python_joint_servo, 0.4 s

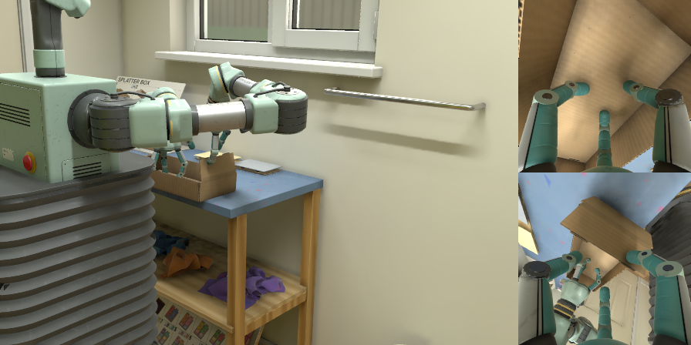R joints 93 37 -81 117 -113 85 57, 460 -44 138, 15 42 -89, -99 4 -14, 73, tips 0 -45 147, 39 22 146, -38 22 146. L joints 74 35 -73 106 -146 126 84, 481 162 16, 1 1 -100, 50 87 1, 54, tips 0 39 146, 29 -17 145, -29 -17 145. Torso joints 261. Base. Camera -593 -1152 483, 73 63 -26, 66 -75 2
right.servo_j([1.623, 0.640, -1.418, 2.044, -1.971, 1.492, 1.001])
right.gripper.move(0.073)
right.move_thumb(0.000, -0.045, 0.147)
right.move_index(0.039, 0.022, 0.146)
right.move_middle(-0.038, 0.022, 0.146)
left.servo_j([1.292, 0.615, -1.276, 1.853, -2.542, 2.191, 1.462])
left.gripper.move(0.054)
left.move_thumb(0.000, 0.039, 0.146)
left.move_index(0.029, -0.017, 0.145)
left.move_middle(-0.029, -0.017, 0.145)
torso.move(0.261)
base.move(0.000, 0.000, 0.000)

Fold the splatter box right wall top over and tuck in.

right.servo_j([1.578, 0.737, -1.389, 1.966, -1.868, 1.530, 1.035])
right.gripper.move(0.072)
right.move_thumb(0.000, -0.046, 0.147)
right.move_index(0.036, 0.020, 0.146)
right.move_middle(-0.039, 0.022, 0.146)
left.servo_j([1.272, 0.615, -1.276, 1.845, -2.539, 2.175, 1.456])
left.gripper.move(0.063)
left.move_thumb(0.000, 0.040, 0.146)
left.move_index(0.034, -0.020, 0.147)
left.move_middle(-0.034, -0.020, 0.146)
